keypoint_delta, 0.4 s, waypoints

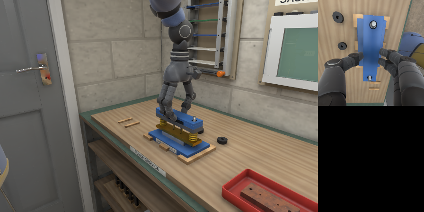R 59 267 683, -3 100 -2, -79 -4 -62, 38, tips 0 -31 176, 15 30 178, -15 30 178. Camera 1170, -1 34 94, 100 2 0

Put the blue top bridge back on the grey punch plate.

R500502500506500505493499495t500495500i500505500m500505500
